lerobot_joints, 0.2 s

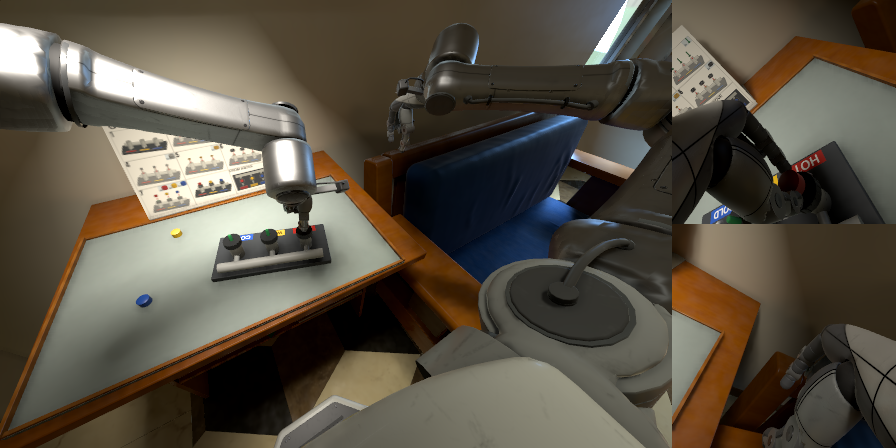R joints 69 104 -62 124 75 -65 61, 569 -483 228, 0 0 -100, 97 -26 0, 29, tips 14 20 134, 17 82 135, 7 47 80, -11 43 71. L joints 117 20 -96 95 -105 63 -86, 521 -169 113, 0 0 -100, -97 23 0, 11, tips 15 -31 134, 17 -68 135, 7 -49 68, -11 -47 60. Torso joints 621. Base. Camera 126 -44 503, 62 -35 -70, -49 -87 0
{"right_j1.pos": 69.5, "right_j2.pos": 104.4, "right_j3.pos": -62.1, "right_j4.pos": 124.1, "right_j5.pos": 75.0, "right_j6.pos": -65.1, "right_j7.pos": 60.7, "right_grip.pos": 28, "right_thumb_x.pos": 13.5, "right_thumb_y.pos": 19.6, "right_thumb_z.pos": 133.7, "right_index_x.pos": 16.6, "right_index_y.pos": 81.9, "right_index_z.pos": 135.1, "right_middle_x.pos": 7.2, "right_middle_y.pos": 46.7, "right_middle_z.pos": 79.7, "right_ring_x.pos": -10.6, "right_ring_y.pos": 43.4, "right_ring_z.pos": 71.2, "left_j1.pos": 116.8, "left_j2.pos": 19.9, "left_j3.pos": -96.0, "left_j4.pos": 95.1, "left_j5.pos": -104.5, "left_j6.pos": 62.8, "left_j7.pos": -85.7, "left_grip.pos": 10, "left_thumb_x.pos": 15.4, "left_thumb_y.pos": -31.4, "left_thumb_z.pos": 134.0, "left_index_x.pos": 17.1, "left_index_y.pos": -67.6, "left_index_z.pos": 135.5, "left_middle_x.pos": 7.0, "left_middle_y.pos": -48.7, "left_middle_z.pos": 67.6, "left_ring_x.pos": -10.8, "left_ring_y.pos": -46.9, "left_ring_z.pos": 60.3, "t1.pos": 620.9, "forward.pos": 0.0, "left.pos": 0.0, "turn_left.pos": 0.0}

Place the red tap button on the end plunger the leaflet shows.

{"right_j1.pos": 69.4, "right_j2.pos": 104.4, "right_j3.pos": -62.1, "right_j4.pos": 124.1, "right_j5.pos": 75.0, "right_j6.pos": -65.1, "right_j7.pos": 60.7, "right_grip.pos": 28, "right_thumb_x.pos": 13.7, "right_thumb_y.pos": 18.8, "right_thumb_z.pos": 133.9, "right_index_x.pos": 16.7, "right_index_y.pos": 82.0, "right_index_z.pos": 135.1, "right_middle_x.pos": 7.2, "right_middle_y.pos": 46.7, "right_middle_z.pos": 79.8, "right_ring_x.pos": -10.6, "right_ring_y.pos": 43.7, "right_ring_z.pos": 70.6, "left_j1.pos": 116.7, "left_j2.pos": 19.8, "left_j3.pos": -96.1, "left_j4.pos": 95.2, "left_j5.pos": -104.8, "left_j6.pos": 62.7, "left_j7.pos": -85.4, "left_grip.pos": 0, "left_thumb_x.pos": 16.4, "left_thumb_y.pos": -48.5, "left_thumb_z.pos": 128.9, "left_index_x.pos": 19.1, "left_index_y.pos": -51.0, "left_index_z.pos": 130.4, "left_middle_x.pos": 7.0, "left_middle_y.pos": -48.1, "left_middle_z.pos": 67.9, "left_ring_x.pos": -11.6, "left_ring_y.pos": -46.4, "left_ring_z.pos": 59.8, "t1.pos": 620.9, "forward.pos": 0.0, "left.pos": 0.1, "turn_left.pos": 0.0}
